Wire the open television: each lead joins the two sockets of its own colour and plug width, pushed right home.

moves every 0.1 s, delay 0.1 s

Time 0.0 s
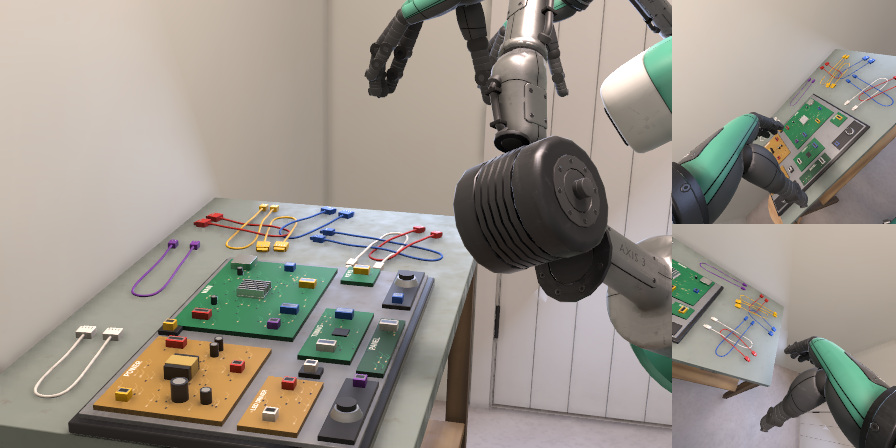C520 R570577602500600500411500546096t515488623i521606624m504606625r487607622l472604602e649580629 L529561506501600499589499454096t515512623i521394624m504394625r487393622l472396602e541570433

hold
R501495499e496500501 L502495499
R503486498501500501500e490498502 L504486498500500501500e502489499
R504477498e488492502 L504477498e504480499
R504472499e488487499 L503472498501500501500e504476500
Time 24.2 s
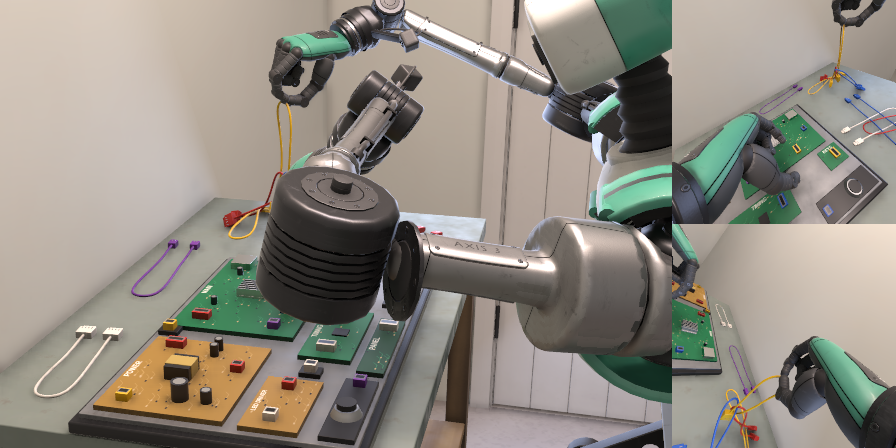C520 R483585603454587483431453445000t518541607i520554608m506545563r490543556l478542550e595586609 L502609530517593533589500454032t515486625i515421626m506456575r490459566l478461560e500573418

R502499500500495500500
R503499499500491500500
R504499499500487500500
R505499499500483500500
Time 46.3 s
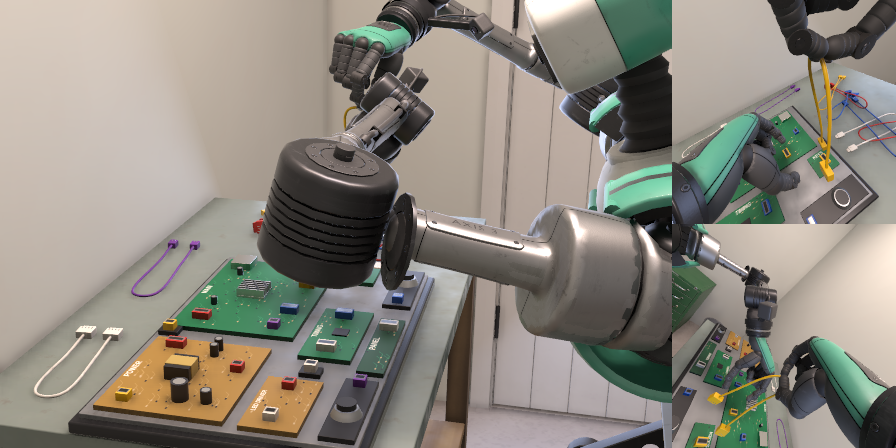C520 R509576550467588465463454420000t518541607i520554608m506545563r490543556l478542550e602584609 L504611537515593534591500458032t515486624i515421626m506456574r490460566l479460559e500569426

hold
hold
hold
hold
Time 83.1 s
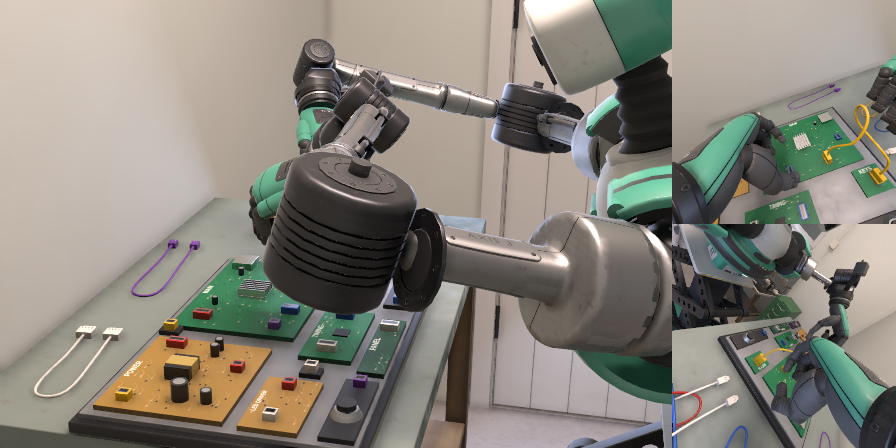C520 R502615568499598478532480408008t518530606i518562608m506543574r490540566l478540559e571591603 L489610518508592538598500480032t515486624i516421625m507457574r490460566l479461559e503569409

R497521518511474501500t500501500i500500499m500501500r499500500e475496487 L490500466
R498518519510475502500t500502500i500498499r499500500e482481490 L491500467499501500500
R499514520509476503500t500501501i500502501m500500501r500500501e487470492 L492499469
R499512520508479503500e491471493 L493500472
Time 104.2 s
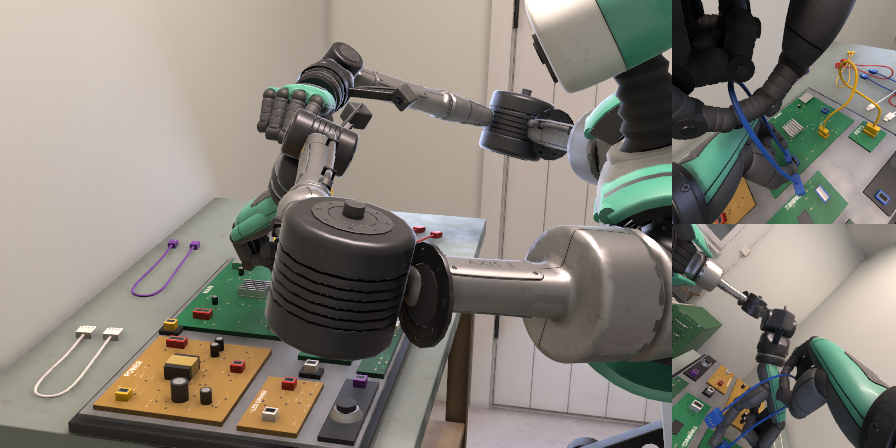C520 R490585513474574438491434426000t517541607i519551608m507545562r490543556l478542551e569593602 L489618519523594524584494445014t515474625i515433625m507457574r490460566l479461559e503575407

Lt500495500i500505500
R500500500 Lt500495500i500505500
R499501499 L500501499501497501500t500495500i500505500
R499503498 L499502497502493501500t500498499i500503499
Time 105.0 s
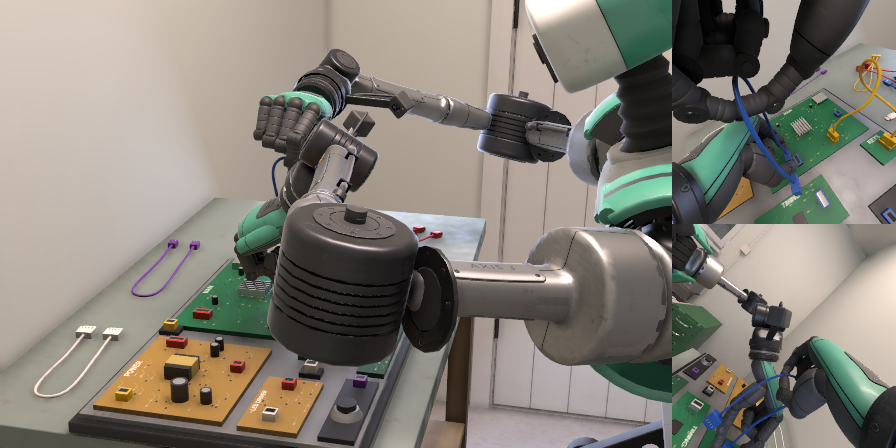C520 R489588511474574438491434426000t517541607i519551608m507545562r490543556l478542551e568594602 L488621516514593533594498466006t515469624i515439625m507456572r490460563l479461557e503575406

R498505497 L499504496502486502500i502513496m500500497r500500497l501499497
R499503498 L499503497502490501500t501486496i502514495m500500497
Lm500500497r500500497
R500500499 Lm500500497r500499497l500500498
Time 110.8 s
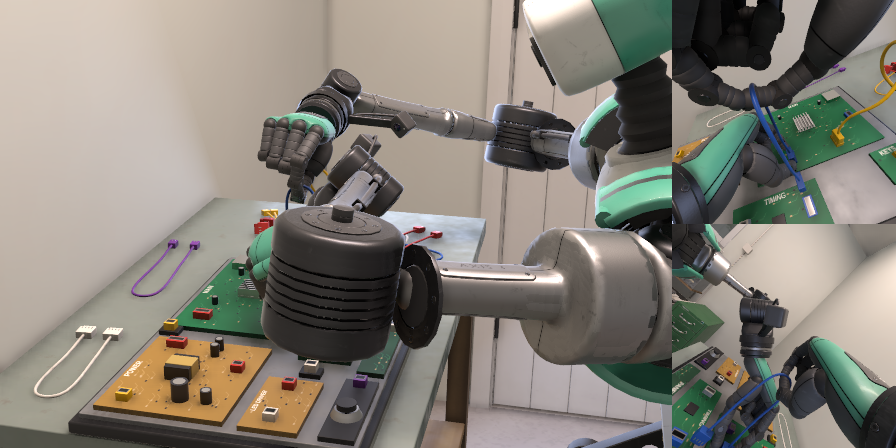C520 R490594514474574437491434426000t517541607i519551608m507545562r490543556l478542551e571598603 L490626517508593536598500478010t517470624i516435626m507455563r490457556l478458551e502576408

L508488478i499494499m500501506r500500504l501502505e509493478
L512489477500499500500i499496499r500501504l500501503
L513491480t499502500i499499500m499500506r500503504l501502505
L511494485m499500506r500502504l500501504
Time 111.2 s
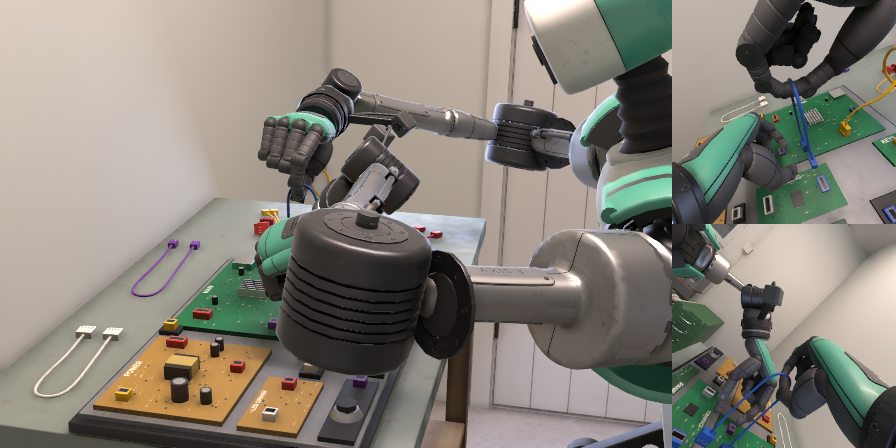C520 R490594514474574438491434426000t517541607i519551608m507545562r490543556l478542551e571597603 L494621508507593537598501479017t516476624i515430625m507456569r490459561l478460555e506574399

L508496490500500499500m500500502r500502504
L505498495m500500502r500500502
L502499499m500500502r500500502l501500501
Ll501500501
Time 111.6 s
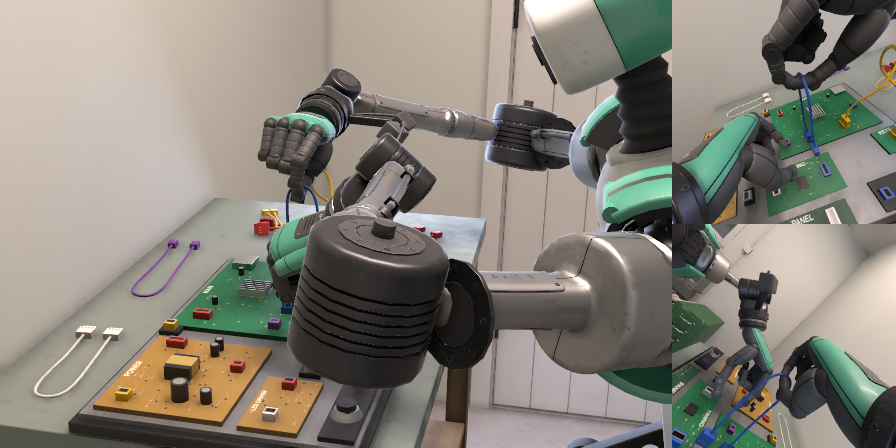C520 R490594514474574438491434426000t517541607i519551608m507545562r490543556l478542551e571597603 L496620505508593537598500479018t515476624i515430626m506457573r490460564l478461559e507574396

Lr500500502
hold
hold
hold
hold
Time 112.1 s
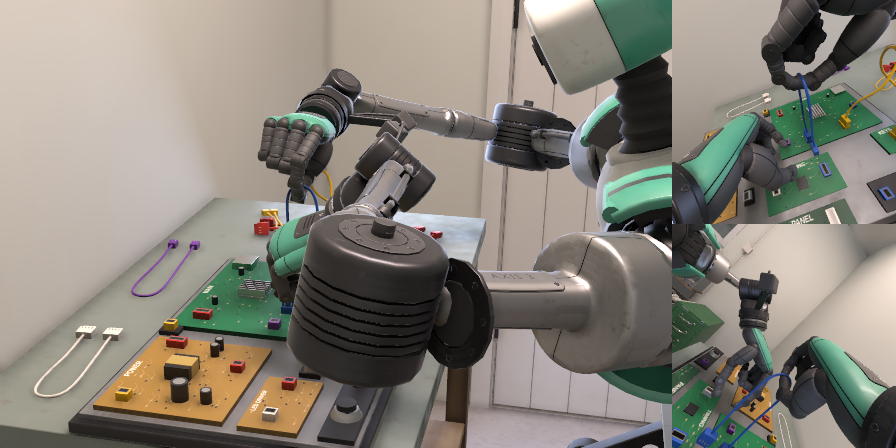C520 R490594514474574438491434426000t517541607i519551608m507545562r490543556l478542551e571597603 L496620505508593537598500479017t515476624i515430626m506457574r490460566l479461559e507574396

hold
hold
hold
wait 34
L501502505
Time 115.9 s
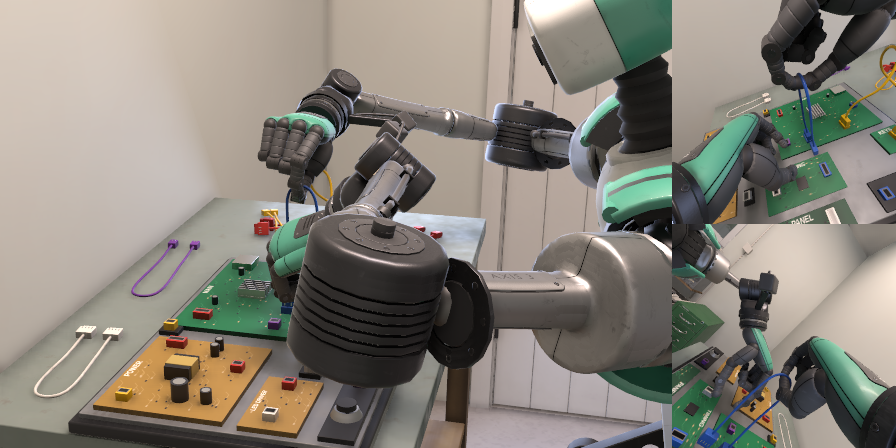C520 R490594514474574438491434426000t517541607i519551608m507545562r490543556l478542551e571597603 L496620505508593537598500479017t515476624i515430626m506457574r490460566l479461559e507574396

L501505512500501501500
L502509520499502501500
L502512525499502501500e489500527
L502510522e492498525
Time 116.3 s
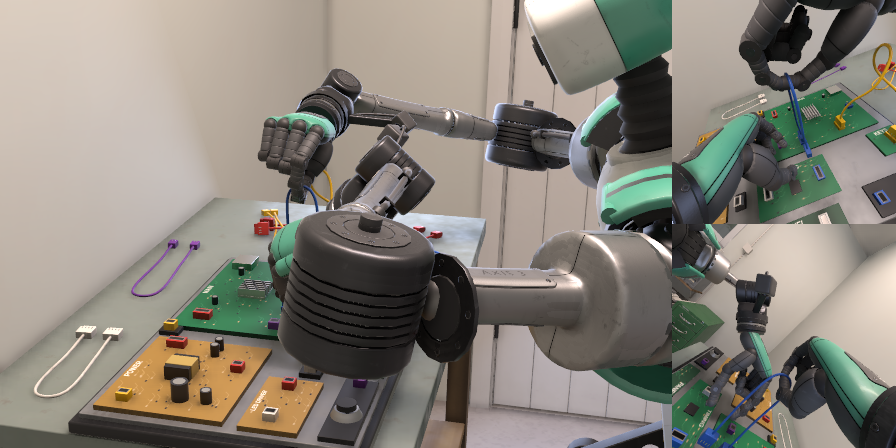C520 R490594514474574438491434426000t517541607i519551608m507545562r490543556l478542551e571597603 L497623511508593536597500477017t515476624i515430626m506457574r490460566l479461559e503575405

L502506516500501501500
L502503508
Li501499500
Li501499500
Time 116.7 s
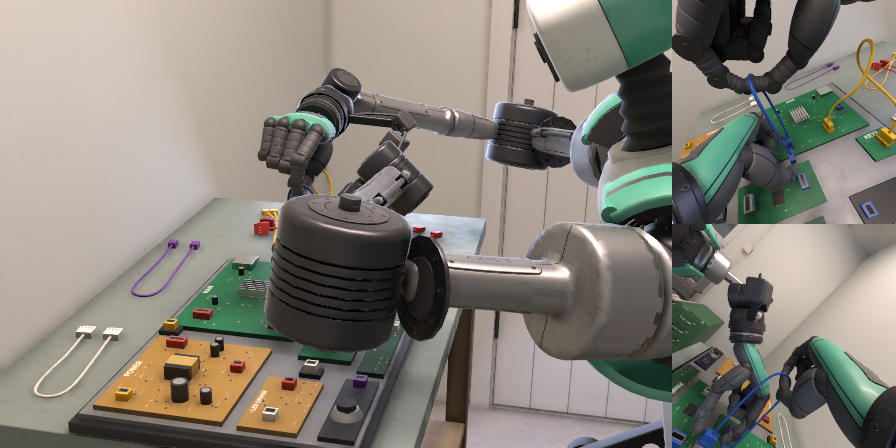C520 R490594514474574438491434426000t517541607i519551608m507545562r490543556l478542551e571597603 L497625516507593535597502477017t515476624i514431625m506457574r490460566l479461559e502574409

hold
L502501503
hold
hold
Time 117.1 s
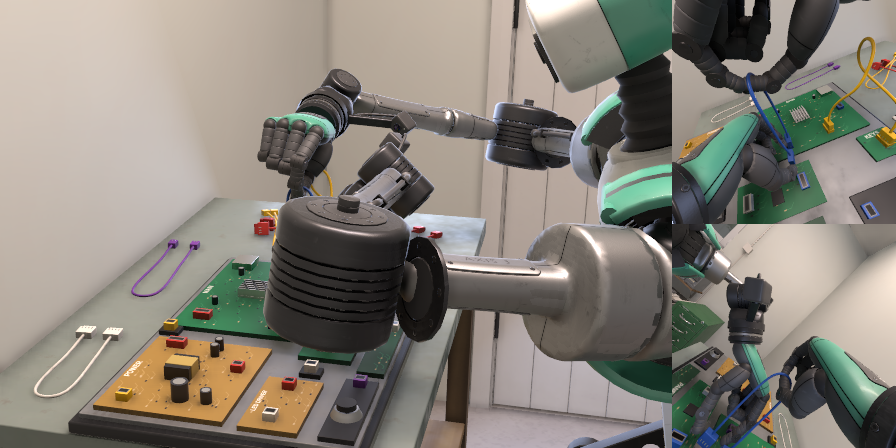C520 R490594514474574438491434426000t517541607i519551608m507545562r490543556l478542551e571597603 L497626516507593535597502477017t515476624i514431625m506457574r490460566l479461559e502574409

Li501498501
hold
hold
Li502498501
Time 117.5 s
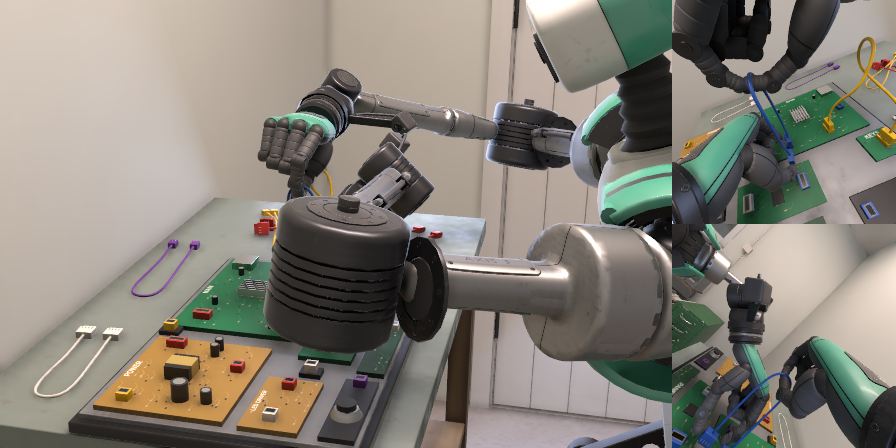C520 R490594514474574438491434426000t517541607i519551608m507545562r490543556l478542551e572597603 L497626516507593535597502477017t515476624i514431625m506457574r490460566l479461559e502574409

hold
hold
hold
L502502506501508499500t500499500i501500501
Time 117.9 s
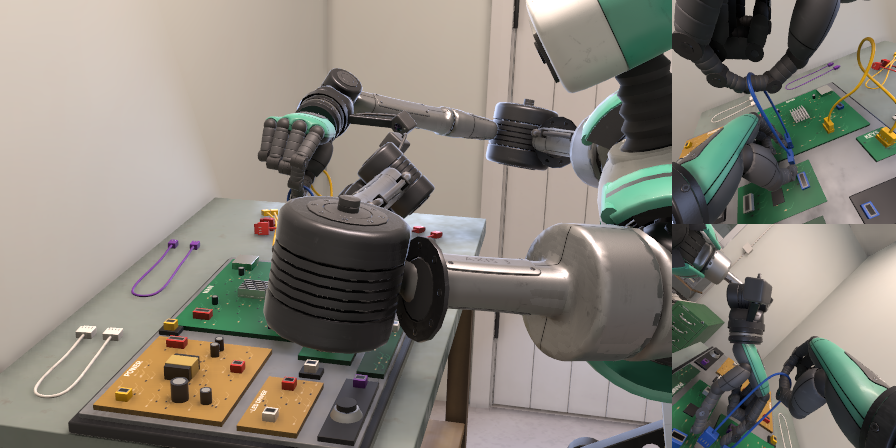C520 R490594514474574438491434426000t517541607i519551608m507545562r490543556l478542551e572597603 L497626516507593535597502477017t515476624i515431625m506457574r490460566l479461559e502574409

L502502507501514499500t500495500i501505500
L503502507501511499500
L504503508501506499500t500496500i501506500
Lt500496500i501506500
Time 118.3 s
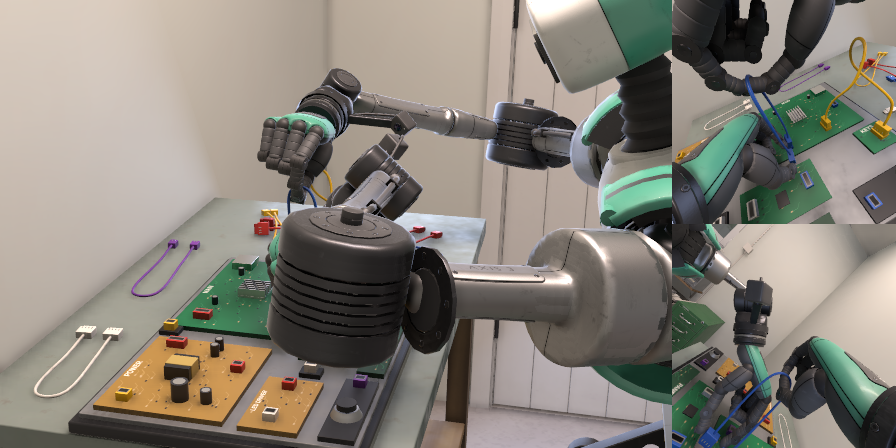C520 R490594513474574438491434426000t517541607i519551608m507545562r490543556l478542551e571597603 L496625515510593535594502467012t515472624i515433625m506457574r490460566l479461559e503576406

R501500502 L507502507t500496500
R503503503 L510500506501501498500i501507500
R507508505 L513497503501499498500t500496500i501508499
R512511507 L519493499501496498500t500496500i502511499
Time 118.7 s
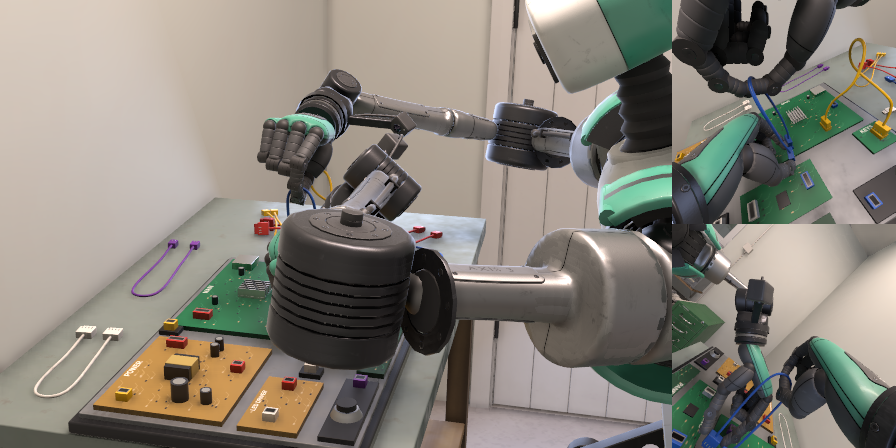C520 R490595514474574438491434426000t517541607i519551608m507545562r490543556l478542551e573598603 L497625515511593535595501468009t515468624i514432627m506457574r490460566l479461559e503575406

R516512507 L522492494501493499500i502513498
R515510505 L516494490501492499500t500496500i501506500
R510506502 L510497491501494499500t499496500i500505500
R504503501 L505499495i500505500
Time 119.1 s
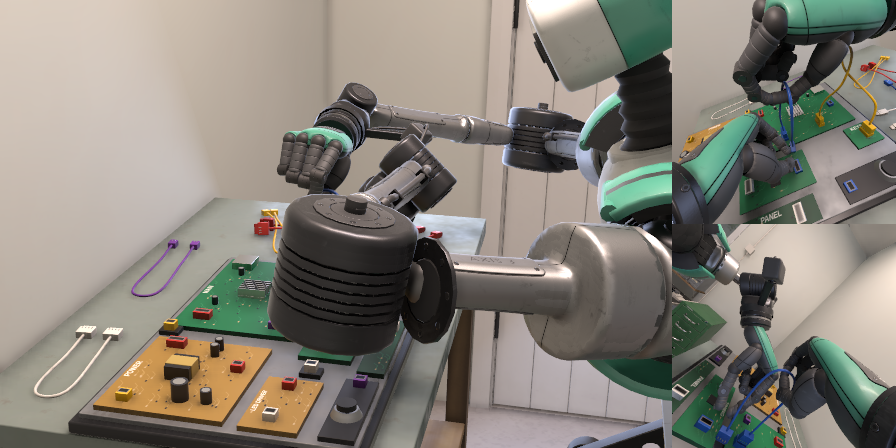C520 R497600517473573438491434426000t517541607i519551608m507545562r490543556l478542551e579599606 L504622513508592537597500478000t515464624i516445626m506457574r490460566l479461559e503574406

L502500498t500496500i501506499
Lt500496500i500503499
Lt500498500
Lt501495498i501505498m500500499r500499499l500500499
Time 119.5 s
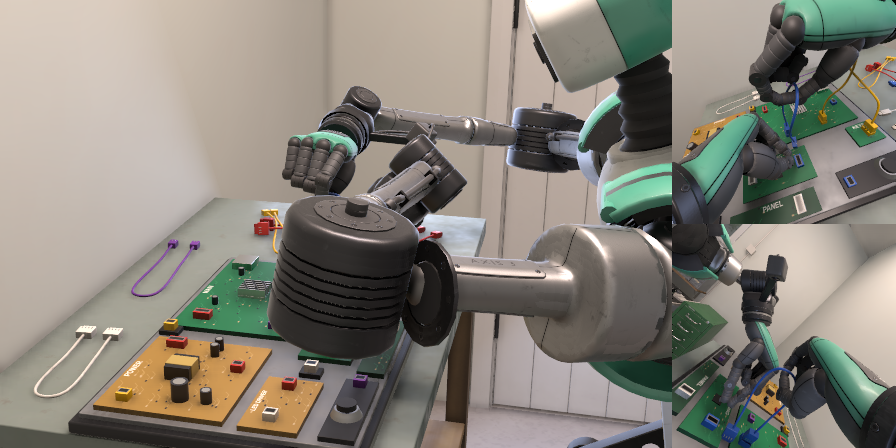C520 R497600517474574437491434426000t517541607i519551608m507545562r490543556l478542551e580599605 L505622512508592538598500479000t515461625i517449625m506457574r490460566l479461559e503574406

Lt500496499i500501500m500500498r500499498
Lm500500499r500500499
Lt500494499
Lt501493498i501504499
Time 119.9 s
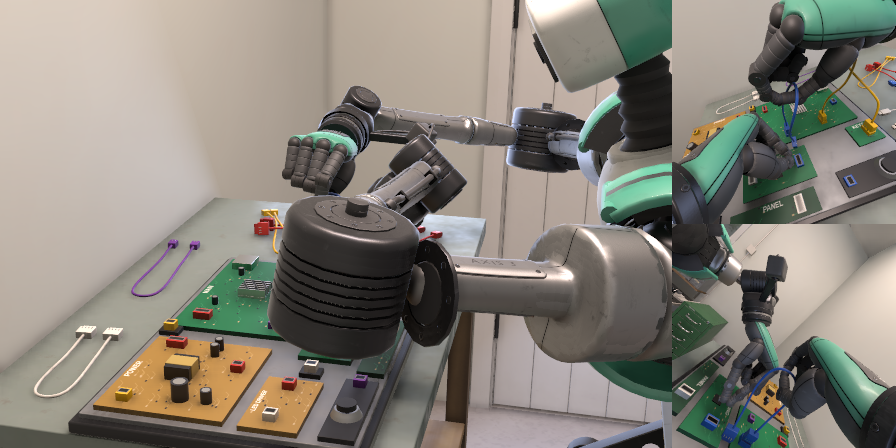C520 R497600517474574438491434426000t517541607i519551608m507545562r490543556l478542551e580599605 L505622512508592538598500479000t514461625i517449625m506457573r490460565l479461559e503574406

Lt501493498m500500498r500499498l500500498
Lm500500497r500500497
Lm500500497r500500497l500500498
Lt501495498m500500497r500499498l501499498
hold
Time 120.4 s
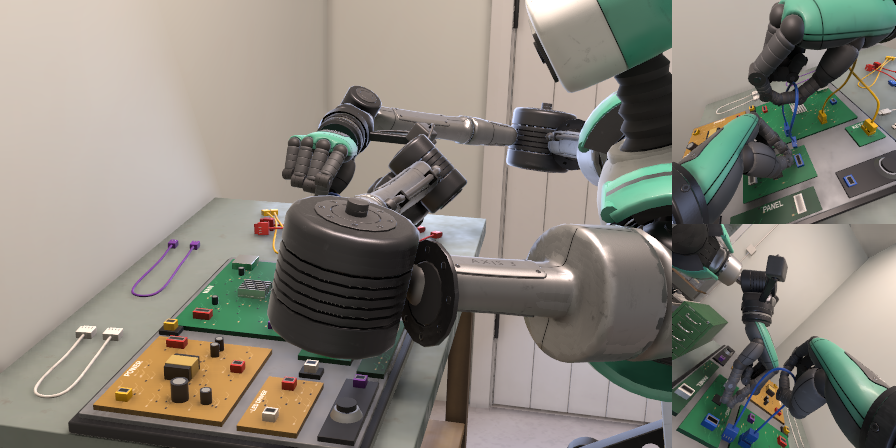C520 R497600517474574437491434426000t517541607i519551608m507545562r490543556l478542551e580599605 L505622512508592538598500479000t515460625i517449626m506456569r490459562l479460556e503574406

Li501504498r500499499
hold
hold
Li500504499
hold
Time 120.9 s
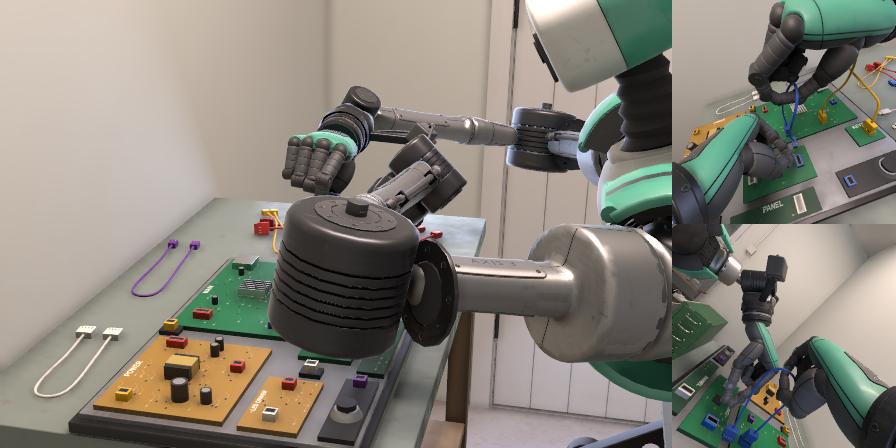C520 R497600517474574437491434426000t517541607i519551608m507545562r490543556l478542551e580599605 L505622512508592538598500479000t515459624i518448625m506457568r490459561l479460555e503574406

Lt500496499
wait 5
Lt501496498
Li501503498
hold
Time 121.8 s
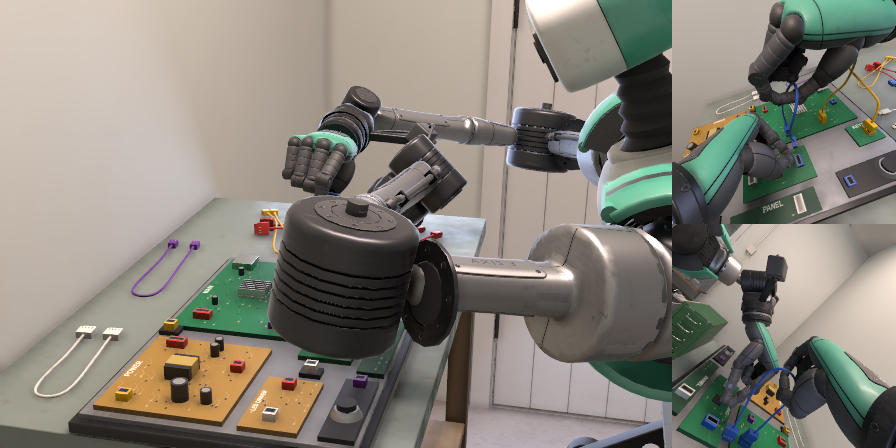C520 R497600517474574438491434426000t517541607i519551608m507545562r490543556l478542551e580599605 L505622512508592538598500479000t515460624i517449626m506457568r490459561l479460555e503574406

Li501503499
Lt500497499
hold
Lt500503500i500498500m500500501r500500501l500500501
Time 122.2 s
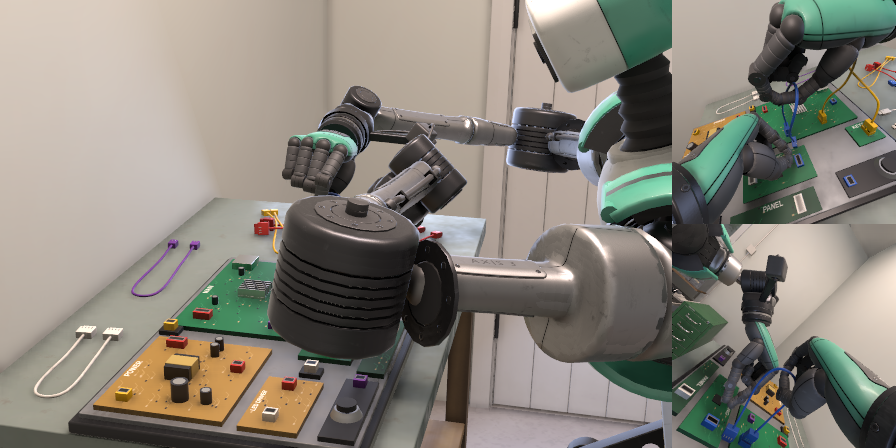C520 R497600517474574438491434426000t517541607i519551608m507545562r490543556l478542551e580599605 L505622512508592538598500479000t515459624i518448626m506457568r490459561l479460555e503574406

Lt500512500i499487501m500500504r500500502l500500502
L500499500t500518500i498481500m500500506r500499503
Li498483500r500500502l500500502
Lr500500502l500500502
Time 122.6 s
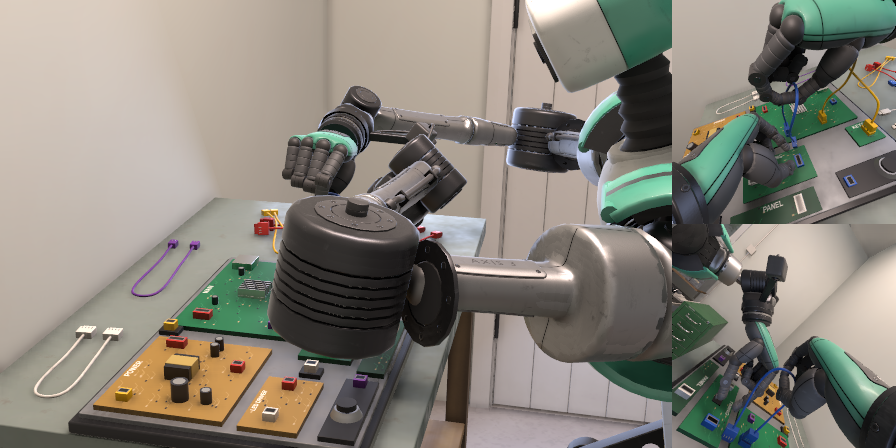C520 R497600517474574437491434426000t517541607i519551608m507545562r490543556l478542551e580599605 L505622512508592537598500479015t515475624i516432626m506457574r490458564l479460557e503574406

Li499496500
Lt500500501i499499500r500501501l500501501
Lr500501501
L501498499
L500497497l500501501e502496498
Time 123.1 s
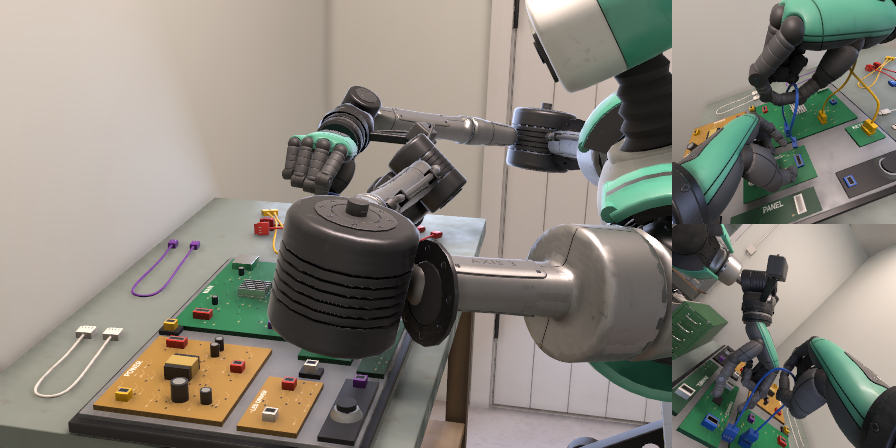C520 R497600517474574437491434426000t517541607i519551608m507545562r490543556l478542551e580599605 L505622512508592537598500479020t515477625i515428626m506457574r490460565l478461559e503574406

Re500496501 L498496494e503495493
L496495491499501500500
L491495489499503500500
L485497489500505500500
